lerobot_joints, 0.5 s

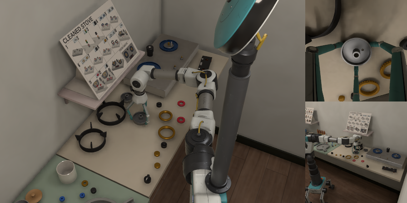R joints 86 104 -98 83 -88 77 -29, 301 -685 13, 0 0 -100, -99 -14 0, 90, tips 0 -50 199, 45 26 199, -45 26 199. Torso joints 373. Base. Camera 182 609 1434, 3 -71 -70, -100 -4 0
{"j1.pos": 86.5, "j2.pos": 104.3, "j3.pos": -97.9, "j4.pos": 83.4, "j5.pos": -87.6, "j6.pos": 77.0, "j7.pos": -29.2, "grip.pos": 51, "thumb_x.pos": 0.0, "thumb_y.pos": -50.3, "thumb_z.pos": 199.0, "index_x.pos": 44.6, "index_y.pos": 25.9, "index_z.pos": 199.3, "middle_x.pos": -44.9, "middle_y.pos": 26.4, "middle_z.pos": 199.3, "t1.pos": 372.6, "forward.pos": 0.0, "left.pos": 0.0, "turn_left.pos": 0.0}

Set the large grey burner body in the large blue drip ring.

{"j1.pos": 87.2, "j2.pos": 105.4, "j3.pos": -90.5, "j4.pos": 84.5, "j5.pos": -88.8, "j6.pos": 85.1, "j7.pos": -28.9, "grip.pos": 43, "thumb_x.pos": 0.0, "thumb_y.pos": -30.6, "thumb_z.pos": 197.4, "index_x.pos": 18.4, "index_y.pos": 10.4, "index_z.pos": 195.6, "middle_x.pos": -19.0, "middle_y.pos": 11.7, "middle_z.pos": 195.7, "t1.pos": 372.6, "forward.pos": 0.0, "left.pos": 0.1, "turn_left.pos": 0.0}
